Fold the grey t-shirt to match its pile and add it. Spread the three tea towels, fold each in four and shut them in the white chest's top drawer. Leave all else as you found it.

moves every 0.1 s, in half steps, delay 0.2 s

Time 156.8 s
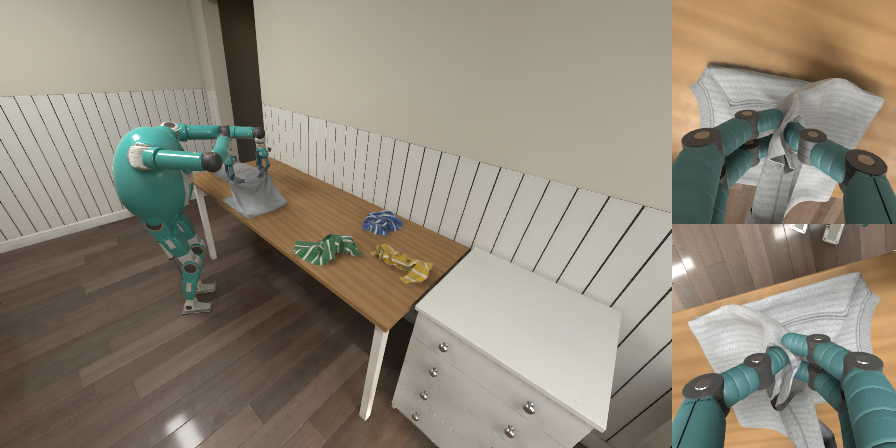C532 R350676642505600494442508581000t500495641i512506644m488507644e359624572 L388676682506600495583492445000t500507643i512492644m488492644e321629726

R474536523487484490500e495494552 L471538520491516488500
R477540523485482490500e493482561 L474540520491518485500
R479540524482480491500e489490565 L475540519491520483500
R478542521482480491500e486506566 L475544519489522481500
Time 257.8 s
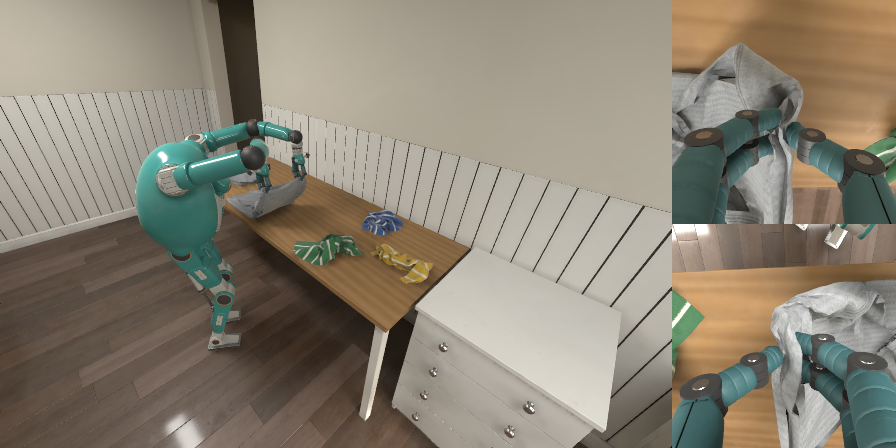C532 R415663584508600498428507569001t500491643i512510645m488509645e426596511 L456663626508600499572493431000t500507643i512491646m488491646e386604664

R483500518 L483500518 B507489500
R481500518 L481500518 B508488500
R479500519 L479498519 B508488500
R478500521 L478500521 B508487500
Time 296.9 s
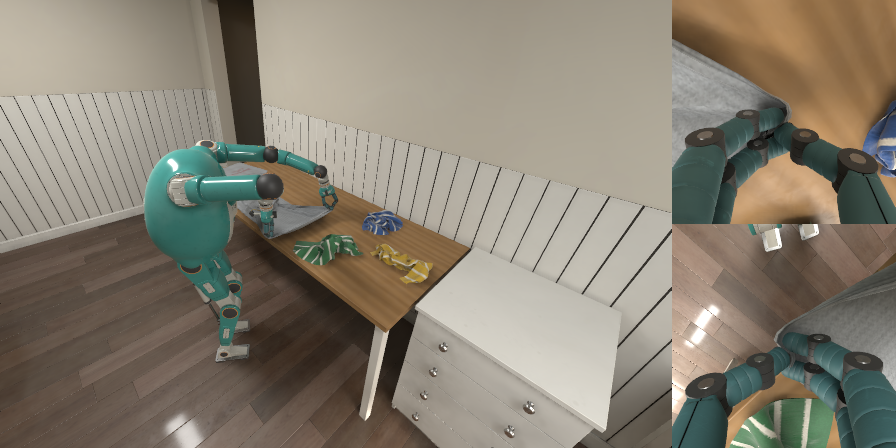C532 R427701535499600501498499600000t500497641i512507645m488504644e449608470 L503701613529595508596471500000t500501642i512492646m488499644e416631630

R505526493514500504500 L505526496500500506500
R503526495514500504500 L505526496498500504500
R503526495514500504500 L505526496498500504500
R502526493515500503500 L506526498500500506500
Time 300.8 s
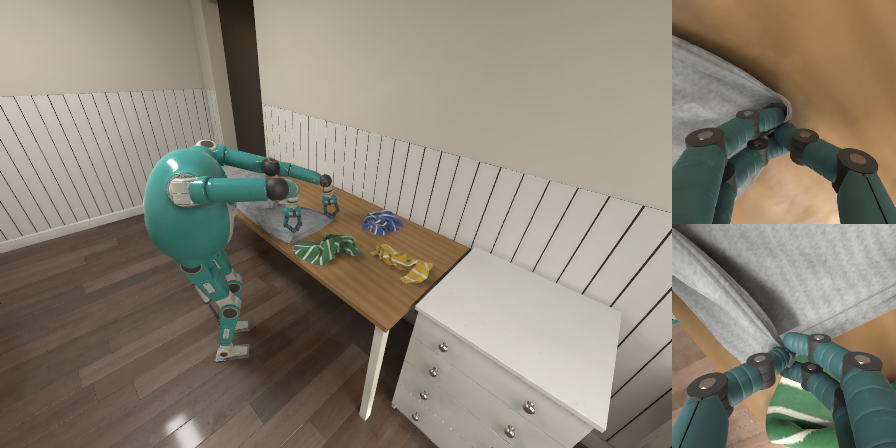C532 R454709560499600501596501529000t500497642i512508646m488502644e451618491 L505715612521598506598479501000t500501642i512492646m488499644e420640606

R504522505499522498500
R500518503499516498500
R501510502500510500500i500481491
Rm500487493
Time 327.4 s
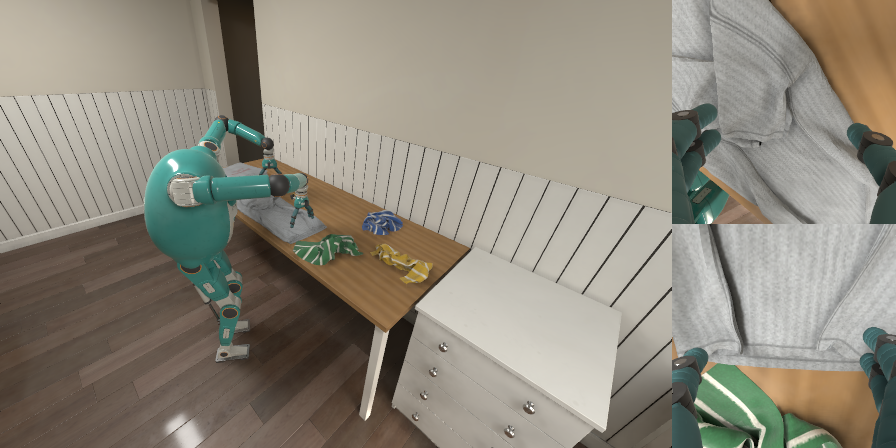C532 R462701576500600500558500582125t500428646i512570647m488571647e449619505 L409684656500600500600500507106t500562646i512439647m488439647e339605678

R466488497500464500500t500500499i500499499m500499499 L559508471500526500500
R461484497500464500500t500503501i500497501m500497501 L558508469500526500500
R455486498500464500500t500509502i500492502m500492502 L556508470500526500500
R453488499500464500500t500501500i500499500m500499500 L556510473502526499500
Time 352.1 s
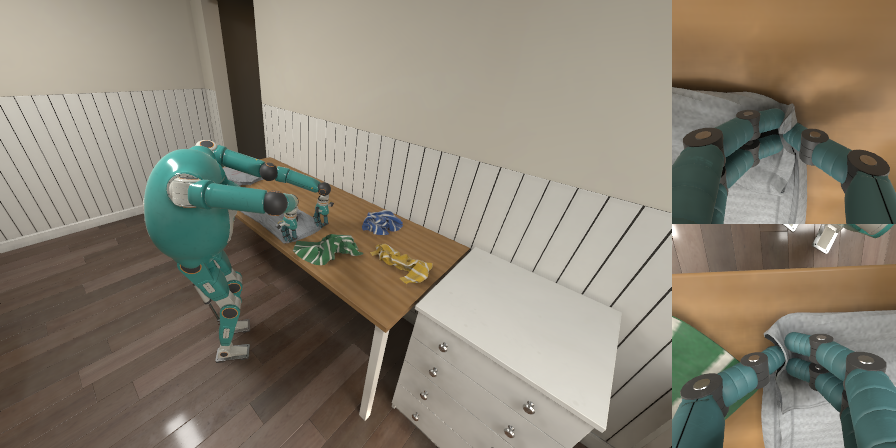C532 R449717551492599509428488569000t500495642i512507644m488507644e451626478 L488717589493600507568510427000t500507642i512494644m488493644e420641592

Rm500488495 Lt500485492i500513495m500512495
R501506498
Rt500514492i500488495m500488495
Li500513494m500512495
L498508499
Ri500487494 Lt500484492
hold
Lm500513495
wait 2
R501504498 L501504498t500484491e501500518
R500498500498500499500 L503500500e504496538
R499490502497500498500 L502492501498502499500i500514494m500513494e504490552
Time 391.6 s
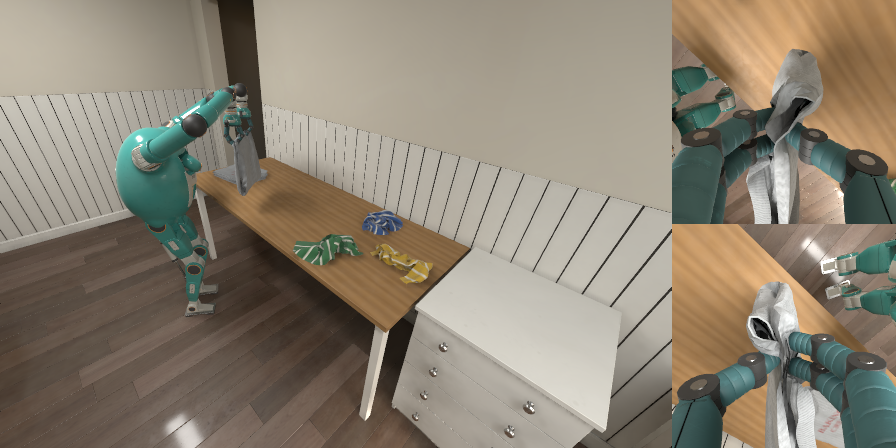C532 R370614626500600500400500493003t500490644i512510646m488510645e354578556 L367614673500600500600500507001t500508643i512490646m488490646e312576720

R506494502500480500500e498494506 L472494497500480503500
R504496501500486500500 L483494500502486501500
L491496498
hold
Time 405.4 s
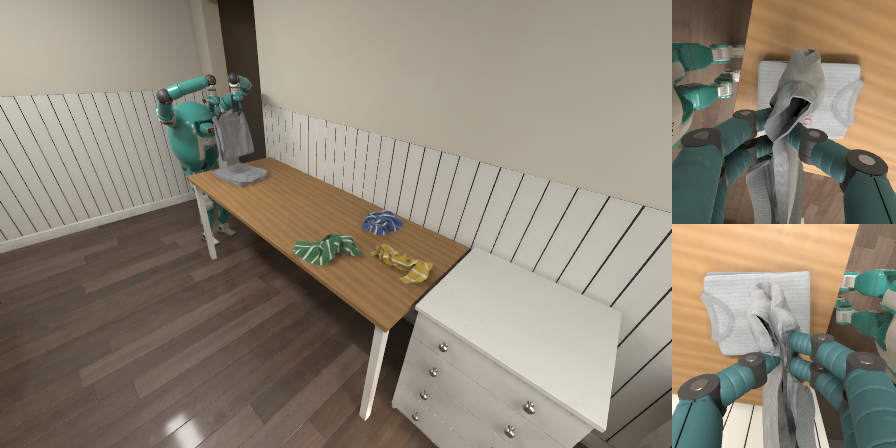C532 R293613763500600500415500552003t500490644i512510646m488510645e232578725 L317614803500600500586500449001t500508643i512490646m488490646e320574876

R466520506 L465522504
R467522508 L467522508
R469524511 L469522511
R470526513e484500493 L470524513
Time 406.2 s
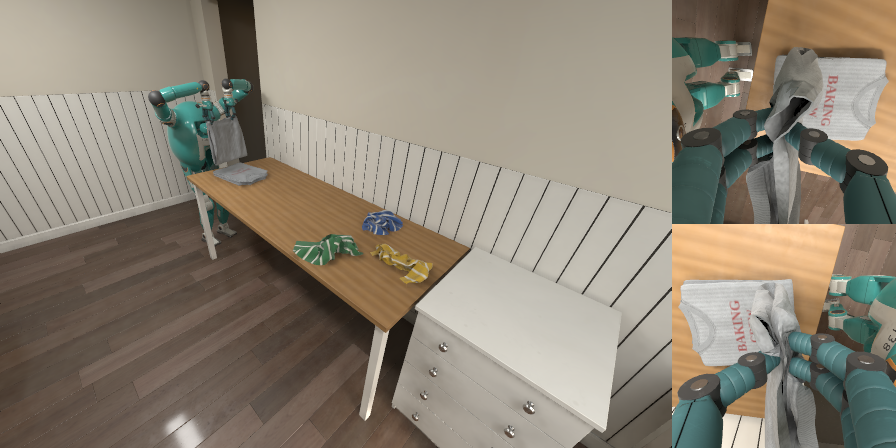C532 R279624767500600500415500552003t500490644i512510646m488510645e223580718 L303624807500600500586500448001t500508643i512490646m488490646e321575880

R480532514 L480532514
R485534511 L484534509
R490538506 L488538507
R493540504 L493540504
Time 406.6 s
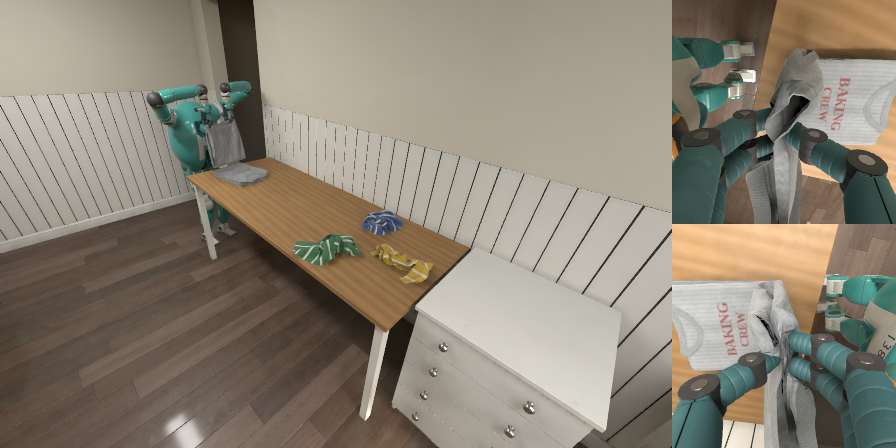C532 R274631770500600500414500552003t500490644i512510646m488510645e222582716 L298631810500600500586500448001t500508643i512490646m488490646e322576881

R495542503e502510496 L495542503
R495544503e502510496 L495544503
R497542502 L498542504
R498538501 L500538500e504508495
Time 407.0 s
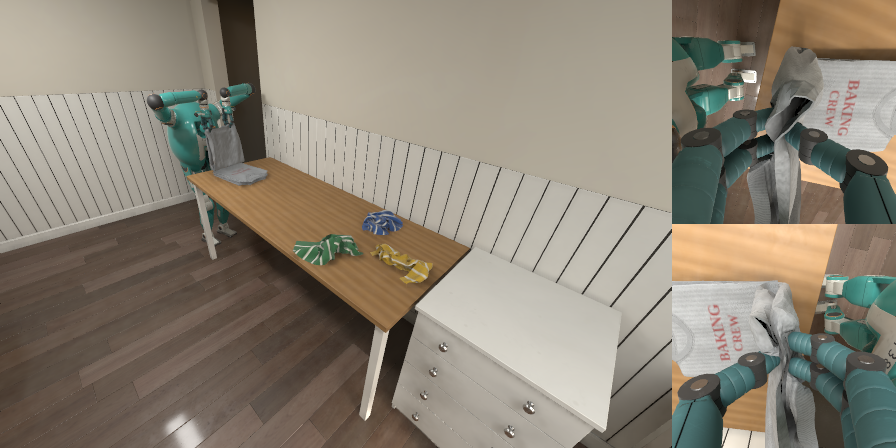C532 R272640771500600500415500552003t500490644i512510646m488510645e222585715 L296640811500600500586500448001t500508643i512490646m488490646e324580881

R503532498501500502500 L505532497501500502500
R509528492500500504500 L510526494504500502500
R521522488502500503500 L521522488502500503500
R529520483503500505500 L529520483502500503500
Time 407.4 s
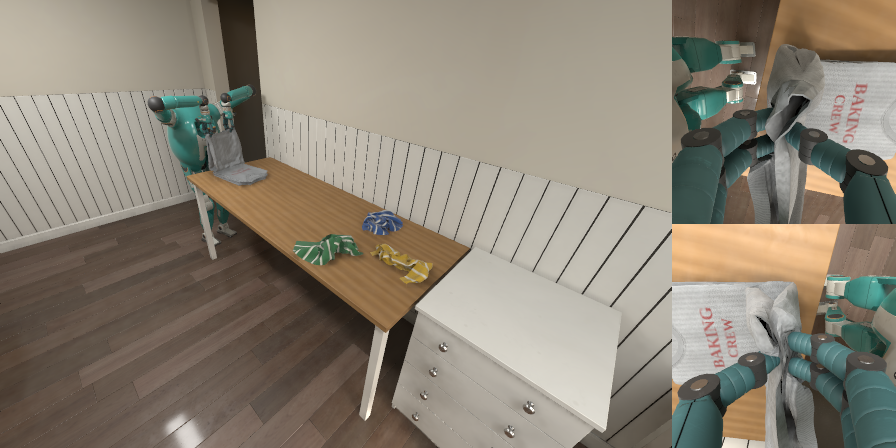C532 R272648771499600501414499552003t500490644i512510646m488510645e224589714 L296648811499600500586501448001t500508643i512490646m488490646e325582879

R535518477503500505500 L536518479503500505500
R539518475502500503500 L540518477503500505500t500486493
R540516474502500503500e516512504 L541518476502500503500
R539516475502500503500e517510506 L541518476502500503500
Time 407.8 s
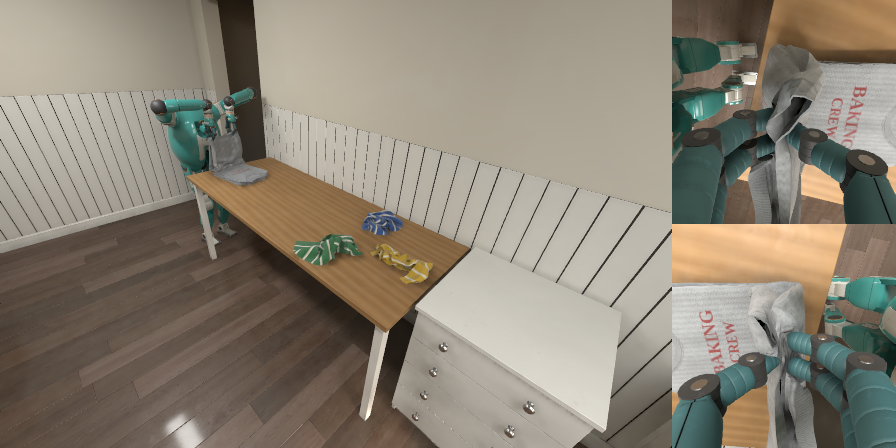C532 R279652767495600503415495552003t500490644i512510646m488510646e228593713 L303652807495600503586505449001t500508643i512490646m488490646e327587876

R538518478502500503500 L538518478502500503500
R535520480503500505500 L535520480502500503500
R532520479503500505500 L533518481502500503500
R532520479502500503500 L531520482503500505500
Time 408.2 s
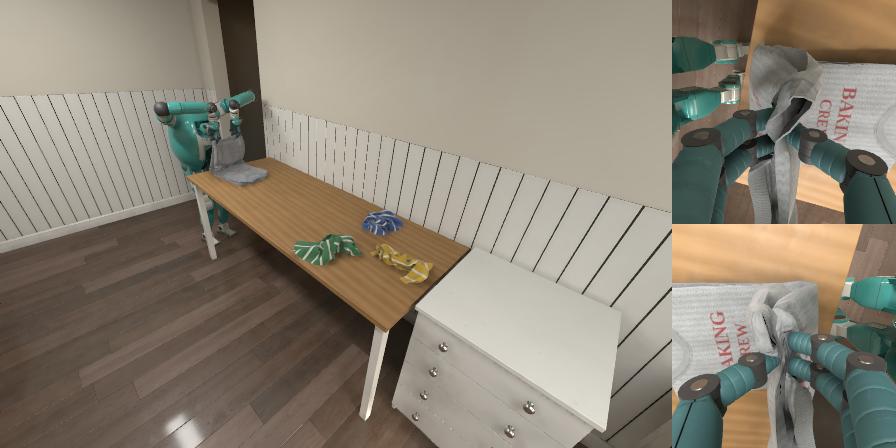C532 R286656763493600504415492552003t500490644i512510646m488510646e231595714 L310656802492600505585509449001t500508643i512490646m488490646e328590873

R531520482502500503500 L531522482503500505500
R531520482503500505500 L531520482502500503500
R530520480503500505500 L533520481502500503500
R530520480502500503500 L532522479502500503500
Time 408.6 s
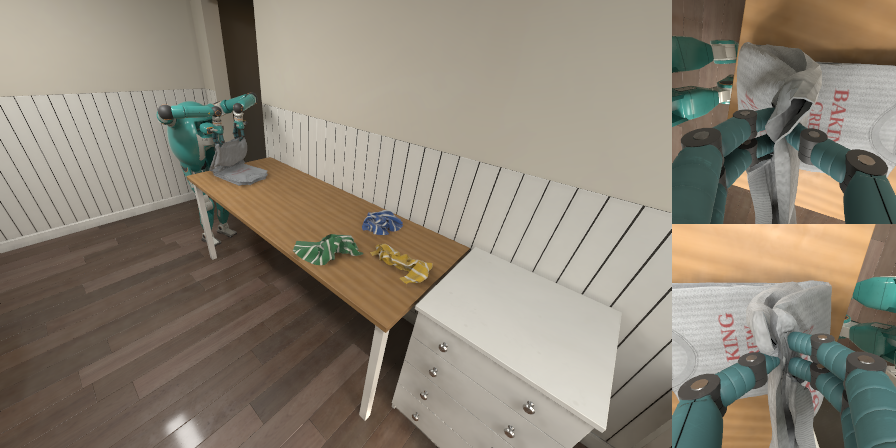C532 R294661758488599507415487551003t500490644i512510646m488510646e237601716 L318661798488599507585514449001t500508643i512490646m488490646e329596868

R531522482502500503500e522512510 L531522482502500503500
R531522482502500503500e523512512 L529522483503500505500
R529518483502500503500e521514513 L528518484
R523514484502500503500e519512512 L526514485501502502500
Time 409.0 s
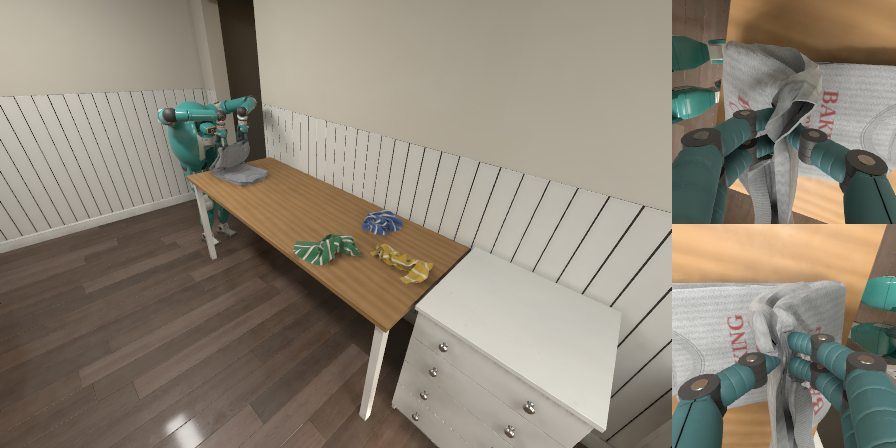C532 R300665755485599509416483551003t500490644i512510646m488510646e240603717 L324665794486599508585517449001t500508643i512490646m488490646e329599864

R516512488 L519514489501502502500
R512514493501502502500 L512512493502500503500
R509506495 L507504496
R503500498500500500500
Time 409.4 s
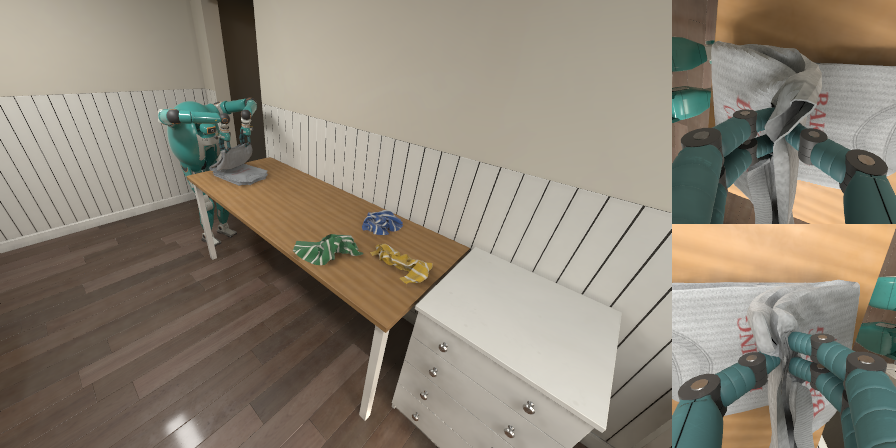C532 R305669751483598510416480550003t500490644i512510646m488510646e245607720 L329669791483598510584520449001t500508643i512490646m488490646e329604858

hold
R498500501
hold
hold
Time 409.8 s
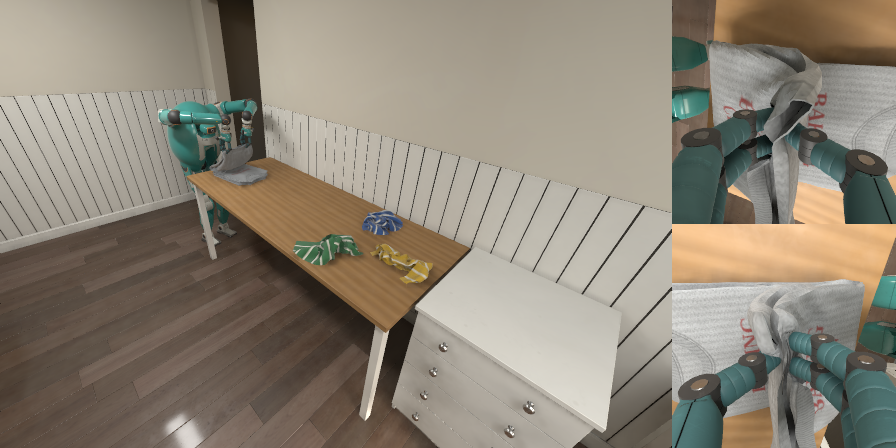C532 R306669751482598511416480551003t500490644i512510646m488510646e245607720 L330669791482598511584521449001t500508643i512490646m488490646e329604858

E500501
E500517
E500545
E500574
E500590
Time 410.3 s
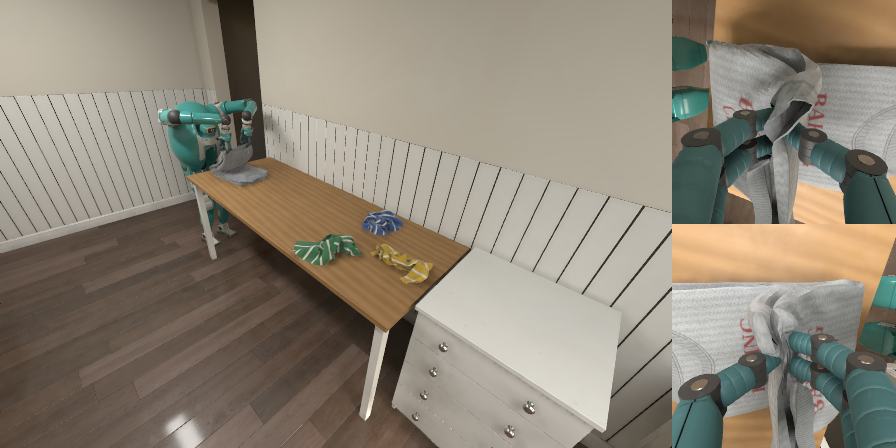C532 R306669751483598511416480551003t500490644i512510646m488510646e245607720 L330669791482598511584521449001t500508643i512490646m488490646e329604858

E500584
E500557
hold
hold
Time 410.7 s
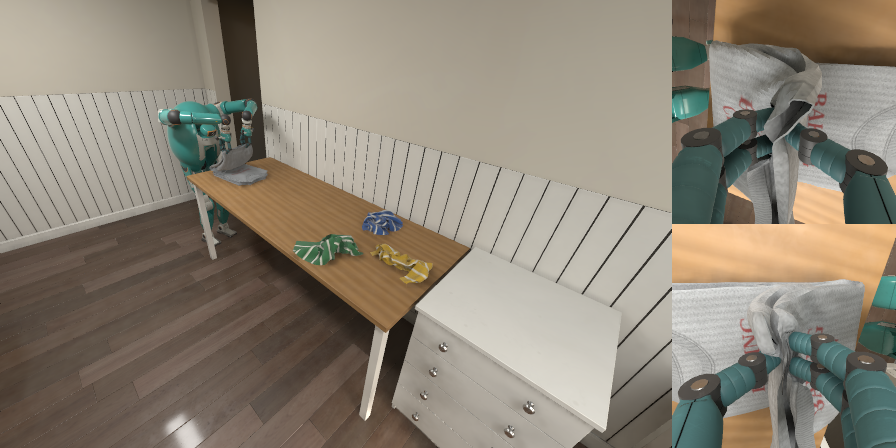C532 R306669751483598511416480551003t500490644i512510646m488510646e245607720 L330669791482598511584521449001t500508643i512490646m488490646e329604858

hold
hold
hold
hold
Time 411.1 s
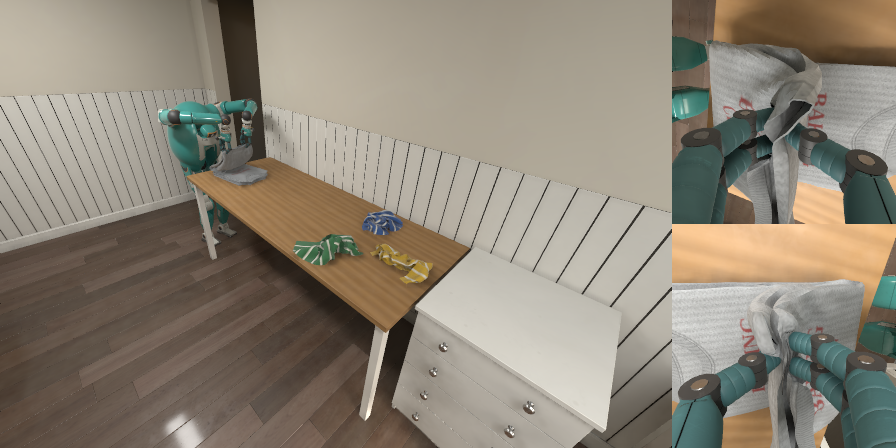C532 R306669751483598511416480551003t500490644i512510646m488510646e245607720 L330669791482598511584521449001t500508643i512490646m488490646e329604858

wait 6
R497500502 L497500502 B502500500
R494500506 L494500506 B504499500
R491500508 L491500508 B506499499
R489500509 L487500510 B508499499
R487500510 L485498511 B510499499
R487500513 L487498513 B510499499
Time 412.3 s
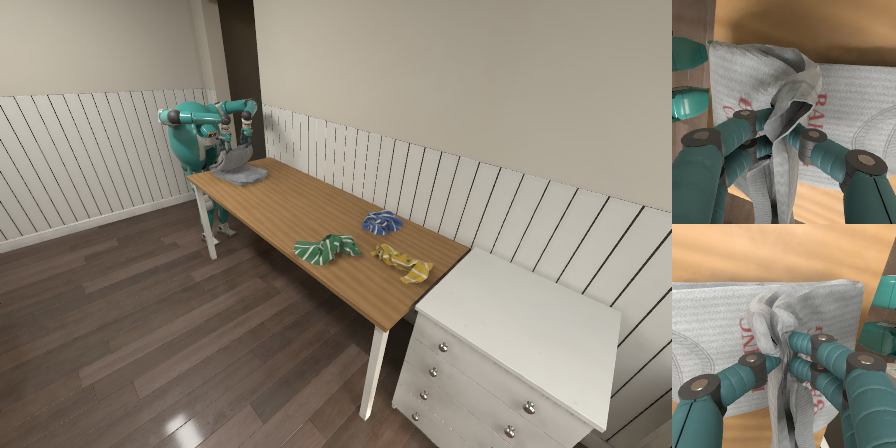C532 R306669751483598511416480551003t500490644i512510646m488510646e245607718 L329669790482598511584521449001t500508643i512490646m488490646e331603858

R485500511 L488500512 B509499499
R487498510 L487500510 B508499499
R489498509 L487500510 B507500499
R492500507 L491500508500498500500 B505500499
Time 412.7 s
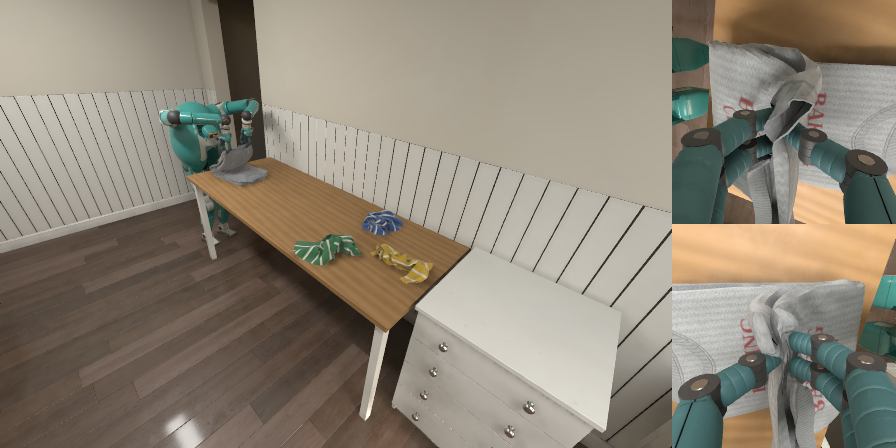C532 R306669751483598511416480551003t500490644i512510646m488510646e247606714 L330669790482598511583521449001t500508643i512490646m488490646e335602858

R496500505 B503500500
hold
hold
hold
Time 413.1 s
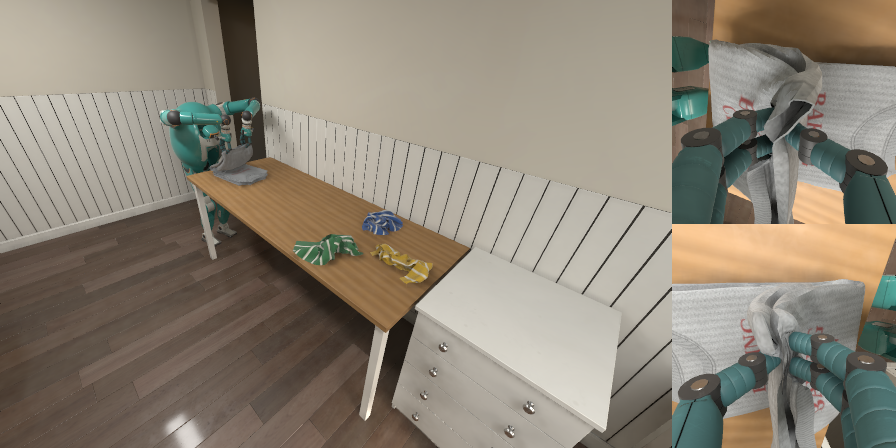C532 R306669751483598511417480551003t500490644i512510646m488510646e248606713 L330669790482598510584521450001t500508643i512490646m488490646e337602859

R500500500
hold
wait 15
R505504497 L505504497
R509508492 L510508494
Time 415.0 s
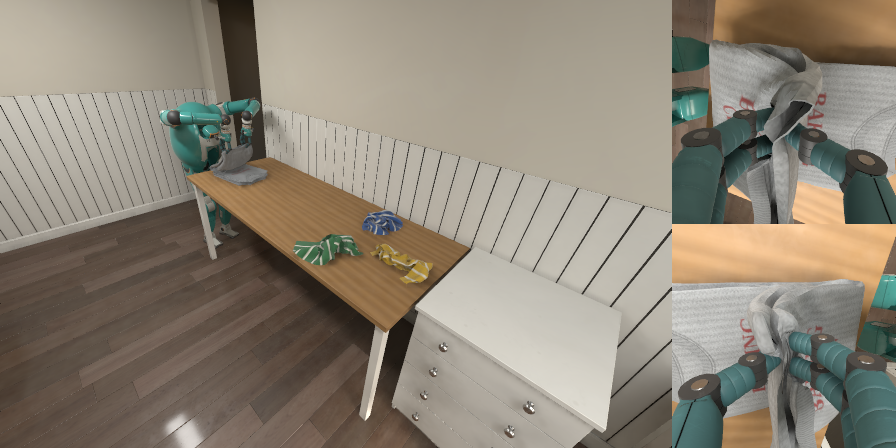C532 R306669751483598511416480551003t500490644i512510646m488510646e248606713 L330669790482598510584521450001t500508643i512490646m488490646e337602859

R514514489499500498500 L515514491499500498500
R520516486 L519516489
R521518485498500497500 L521518485498500497500
R521520485 L523520484
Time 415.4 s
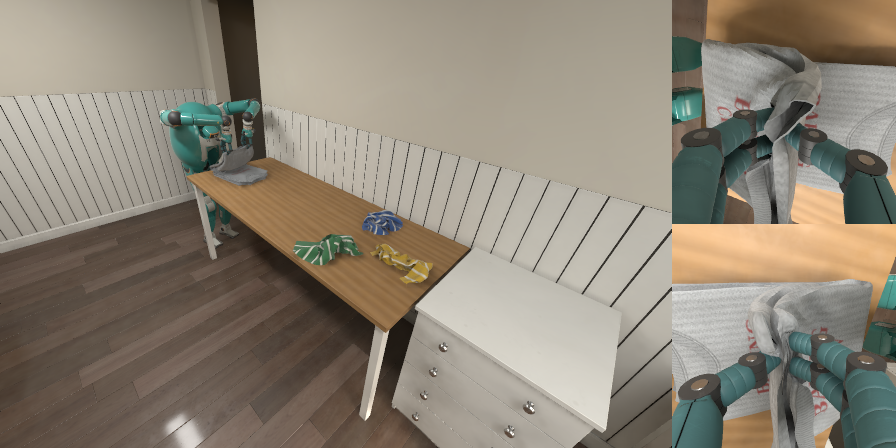C532 R308671749483598510416480551003t500490644i512510646m488510646e249607713 L332671789483598510584520449001t500508643i512490646m488490646e337603857

R521522485499500498500 L523522484498500497500
R523522484498500497500 L522522487
R521520485 L522520487498500497500
R521520485 L522520487
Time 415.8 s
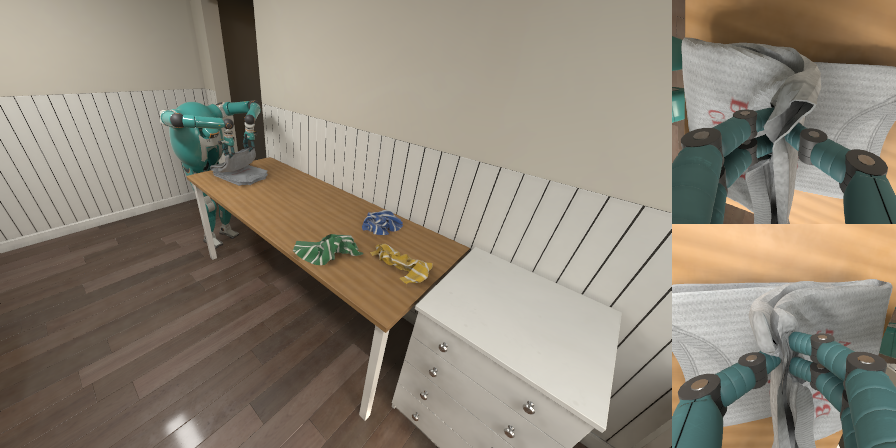C532 R314676746485598509416483551003t500490644i512510646m488510646e252611715 L338676785485598509584518449001t500508643i512490646m488490646e336607853

R521522485496500498500 L521522485498500497500
R521524485 L521524485
R521522485498500497500 L522522487498500497500
R521522485 L521522488
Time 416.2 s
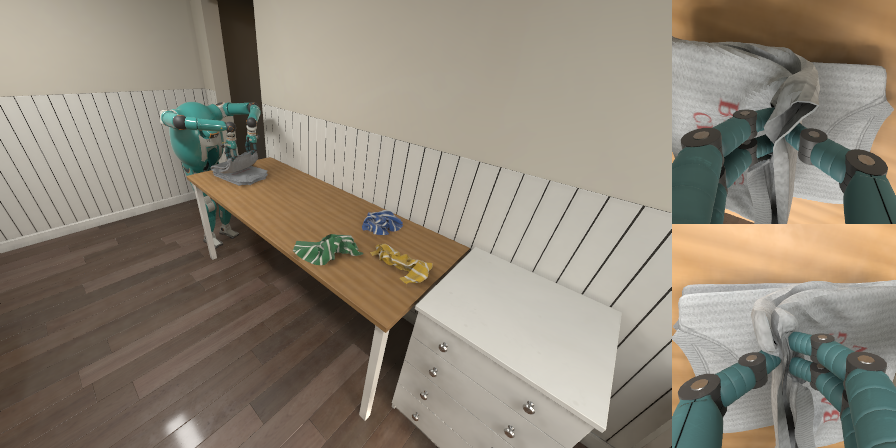C532 R319681742487599508416485551003t500490644i512510646m488510646e254614717 L343681782487599508585515449001t500508643i512490646m488490646e335611850

R520522486498500497500 L521522488500500496500
R520524486498500497500e511508510 L520524486500500496500
R521524485498500497500 L521524485498500497500
R521522485498500497500 L521524485498500497500
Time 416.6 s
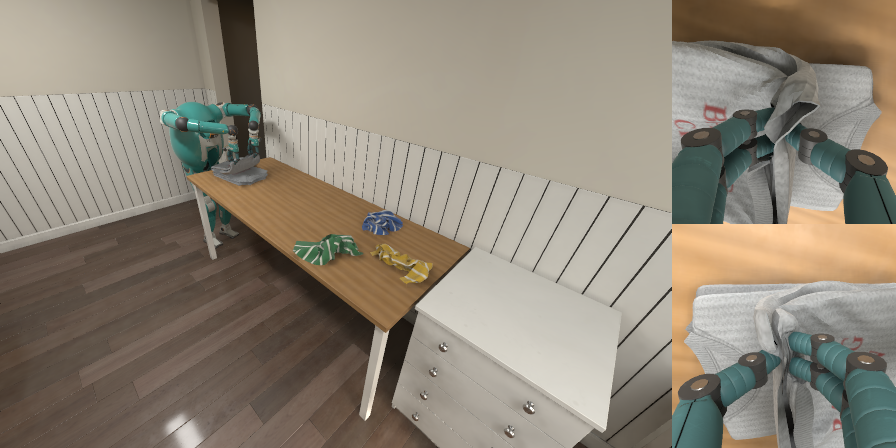C532 R322686740489599507415487552003t500490644i512510646m488510646e256617718 L346686779489599507585513449001t500508643i512490646m488490646e335613847

R518524487498500497500 L521526488498500497500
R520524486498500497500t500515492 L519524489498500497500
R521524488498500497500 L519524489497500495500
R519526489498500497500 L520526486
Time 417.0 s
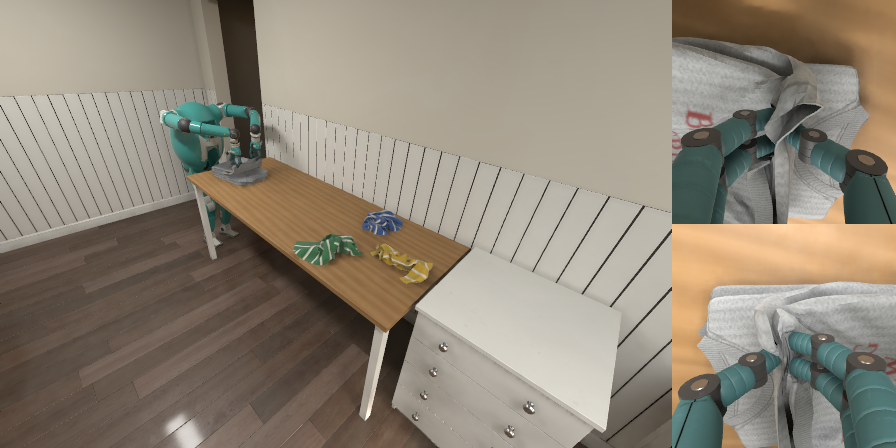C532 R327691737491599506415489552003t500490644i512510646m488510646e259619721 L351691776491599506585511449001t500508643i512490646m488490646e333617843

R518526487498500497500 L521526488498500497500
R520526486497500495500 L521524488498500497500
R520524486496500493500 L521524488496500493500
R519524489494500494500 L519526489496500493500
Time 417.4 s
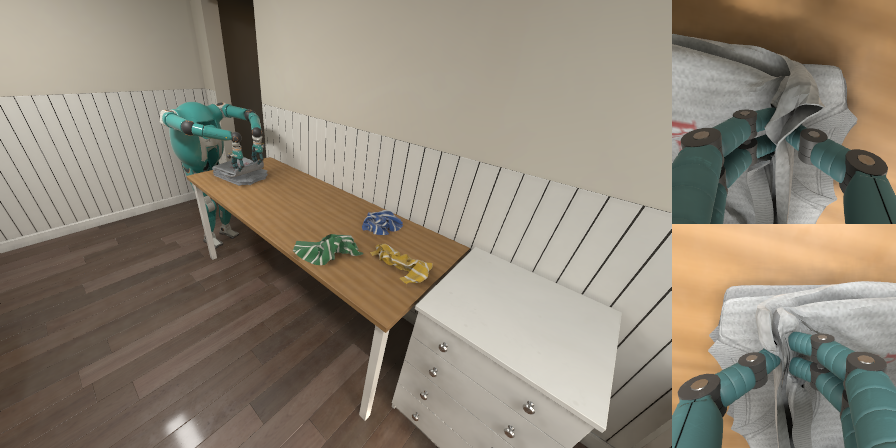C532 R331696734493600505415492552003t500490644i512510646m488510646e261623724 L355696774493600504585508449001t500508643i512490646m488490646e331622839

R517522490494500494500 L517524490496500493500
R515520491496500493500 L515520491496500493500
R511516491497500495500 L513514495497500495500
R508512493498500497500 L509512495497500495500
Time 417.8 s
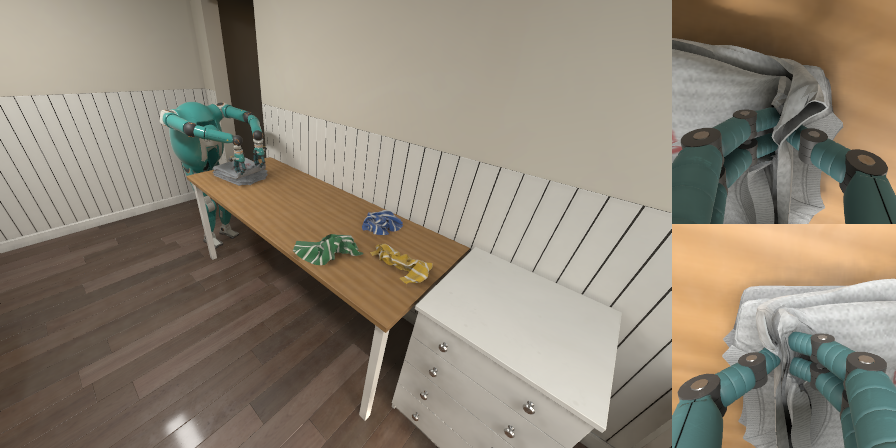C532 R336702731498600501414498552003t500490644i512510646m488510646e263627726 L359702771498600501586502448002t500508644i512490646m488490646e329626836

L505508497
R503502498 Lt500485492
hold
hold
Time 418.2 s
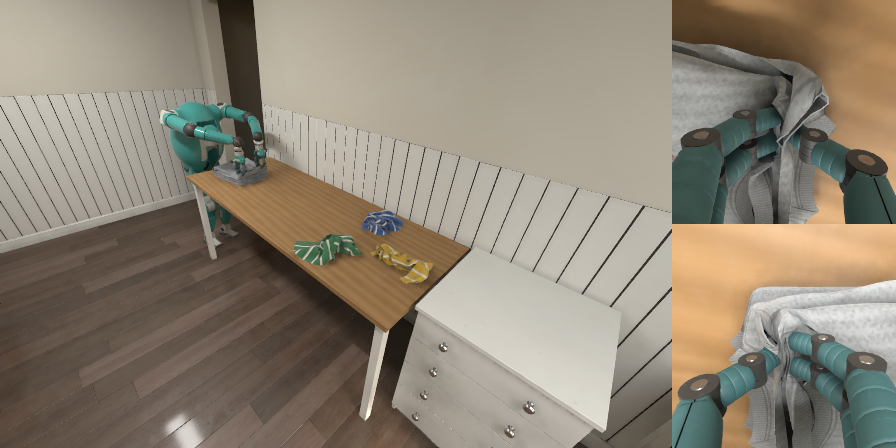C532 R337703731500600500414500552003t500490644i512510646m488510645e264628727 L360703770500600500586500448002t500509644i512490646m488490646e329627836

hold
E500501
E500505
E500509
E500509
hold
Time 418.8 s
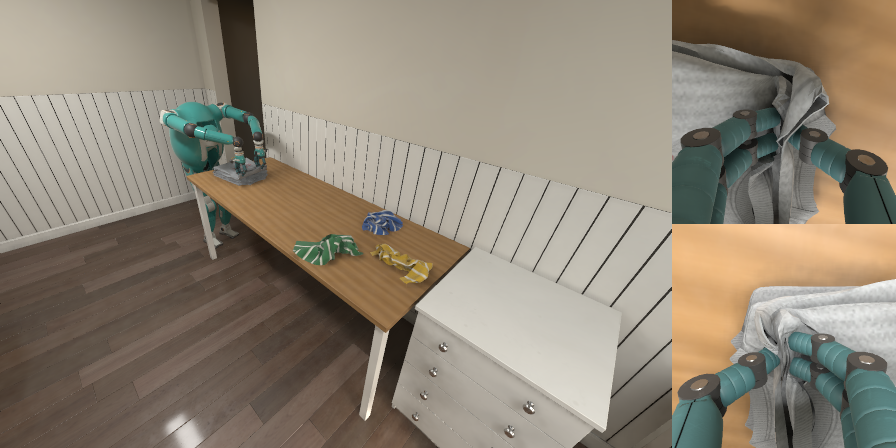C532 R337703731500600500414500552003t500490644i512510646m488510645e264628727 L360703770500600500586500448002t500509644i512490646m488490646e329627836

hold
hold
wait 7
R502500499499500498500t500516492i500486494m500487494 L503502498t500485493
R503500498t500514493i500488495m500489495 Lt500486493i500512495m500512495
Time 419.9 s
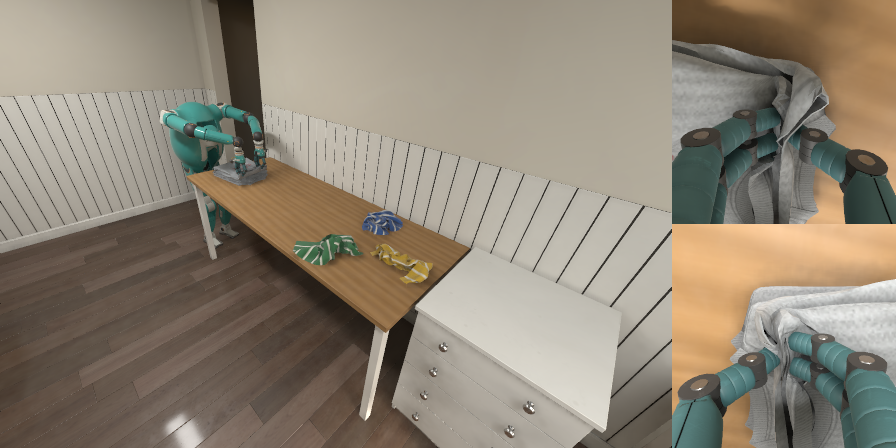C532 R337703731500600500414500552003t500490644i512510646m488510645e264628727 L360703770500600500586500448002t500509644i512490646m488490646e329627836

R504500495498500497500t500510496i500491497m500492497 L505500497499500498500t500490496i500509497m500509497
R505500497498500497500t500509496i500492497m500493497 L506500499498500497500t500500499i500501499m500501499
R505498497498500497500t500506497i500495498m500496498 L508500498498500497500t500506501i500496501m500496501
R505498497498500497500t500499500i500501500m500502500 L508498498498500497500t500507501i500495501m500494501
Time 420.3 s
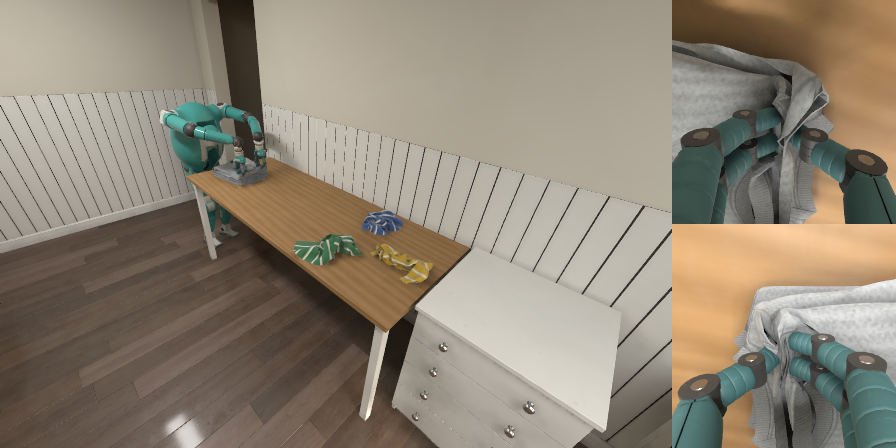C532 R337703730502600499414502552004t500489644i512510646m488510645e263628726 L361703770501600499586498449004t500510645i512489646m488490646e329627836

R506498494497500495500t500493501i500507501m500507501 L507498496498500497500t500508501i500493501m500492501
R506498494 L505498497497500495500t500507500i500493500m500494500
R505498497498500497500t500490501i500509500m500510501 L504498495t500506500i500491500m500494500
R504498500498500497500t500495500i500505499m500505500 L505498497498502497500t500503500i500492500m500497500
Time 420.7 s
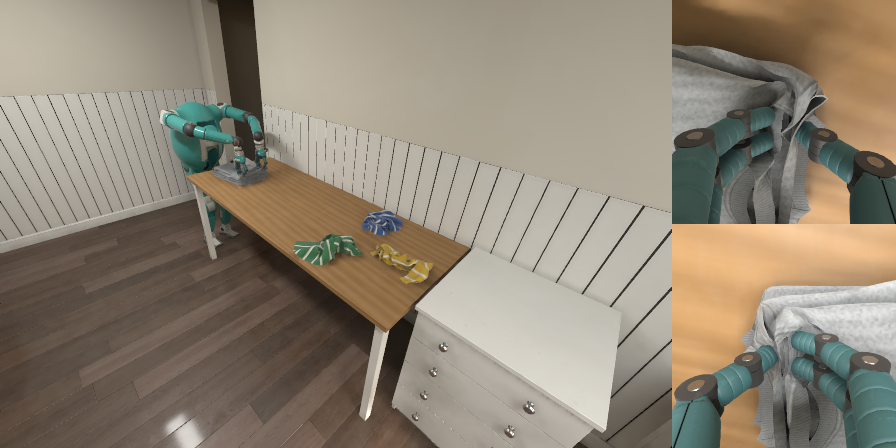C532 R339703729504600497415505552015t500484645i512516647m488515646e263627726 L363703769504600498586495449020t500519646i512483647m488482647e329626836

R505498497497500495500t500494500i500506500m500507500 L505498497498500497500t500503500i500495500m500496500
R505498497t500497500m500504500 L505498497498500497500t500504500i500497500m500496500
R505498497498500497500t500495500i500505500m500506500 L505498497498500497500t500505500i500498500m500495500
R505500497498500497500e499490498 L505498497497500495500i500498500m500496500
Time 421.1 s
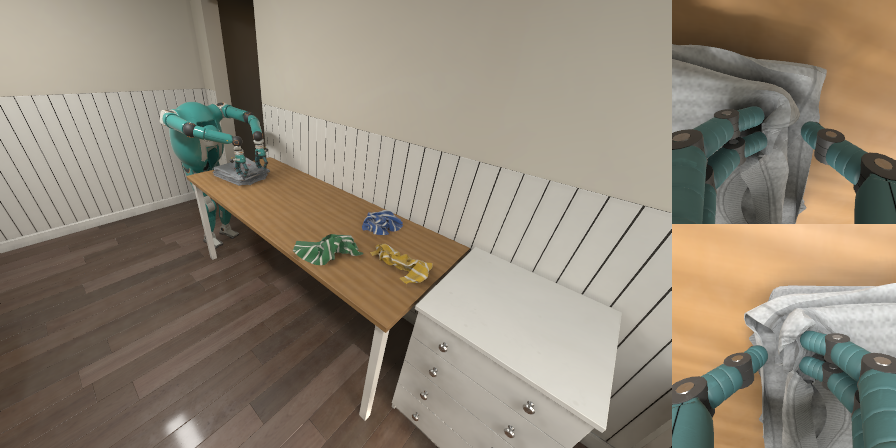C532 R340702728507600496415509552028t500477646i512522647m488522646e262627725 L364702768507600496585492448030t500524646i512475647m488478647e329626836

R503500498497500495500t500494500i500505500m500506500e498490497 L505496497495500496500t500504500i500496500m500495500
R503496498t500496500e498494497 L505498497498500497500t500503500
R505496497498500497500t500495500i500506500m500506500 L505498497498500497500t500505500i500495500m500495500
R505500497498500497500i500504500 L502500496498500497500i500497500
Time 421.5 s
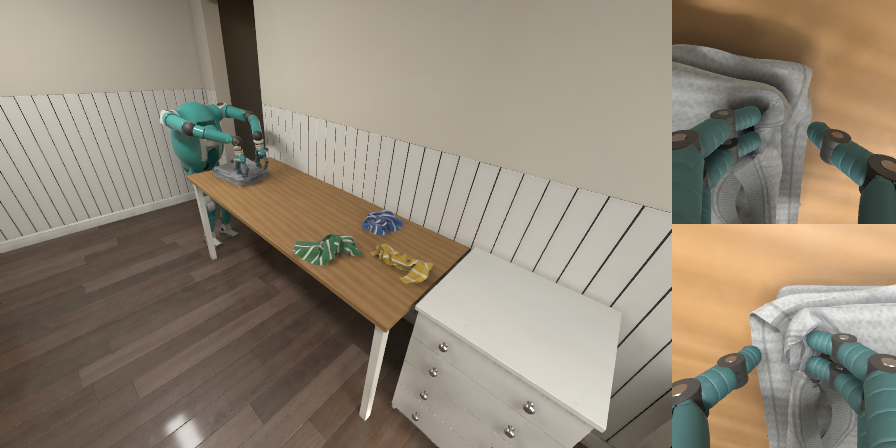C532 R341702728510599494415512551038t500472646i512527646m488526646e262626725 L365702768509599494585489449038t500528646i512473647m488473647e330625838

R505498497497500495500t500495500i500506500m500506500 L505496497498500497500t500505500i500495500m500494500
R505496497i500504500m500504500 L505496497498500497500m500496500
R505498497498500497500t500494500i500506500m500506500 L505498497498500497500t500506500i500494500m500494500
R505498497498500497500t500496500i500504500m500504500 L505498497497500495500t500503500i500496500m500497500
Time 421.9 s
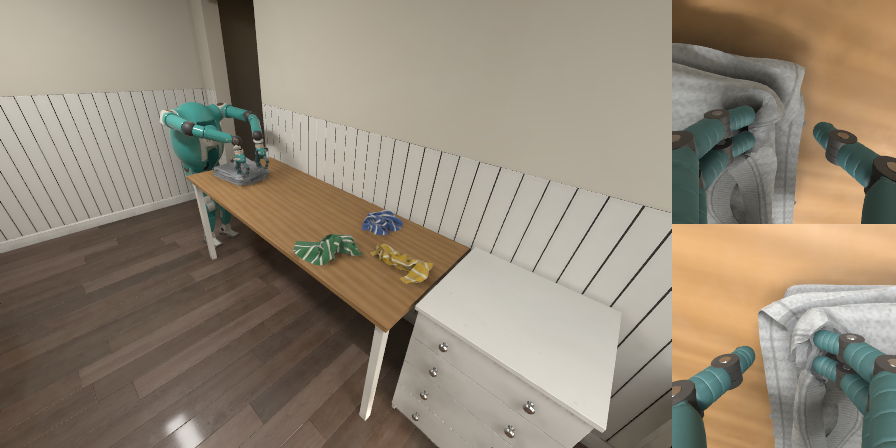C532 R342701727513599492416515551050t500466646i512533647m488533646e262625724 L366701767512599492585485449050t500534646i512467647m488467647e330624838

R505498497497500495500t500494500i500505500m500506500 L506498499497500495500t500506500i500494500m500494500
R503498498t500496500 L504498500498500497500t500503500i500496500m500496500
R503498498498500497500t500495500i500505500m500505500 L503498498498500497500t500505500i500495500m500495500
R503498498498500497500m500504500 L502500496
